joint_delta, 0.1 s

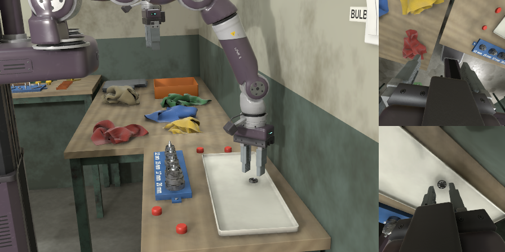R joints 10 81 3 72 0 24 -46, 514 -269 42, 0 0 -100, 58 -81 0, 34. L joints 11 3 32 112 0 33 -11, 361 249 332, 0 0 -100, 0 -100 0, 94. Torso joints 921. Base. Camera 82 -1241 473, 25 93 -28, 96 -27 -4

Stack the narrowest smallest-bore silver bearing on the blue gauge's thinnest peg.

R500515500487500497501500 B500500500
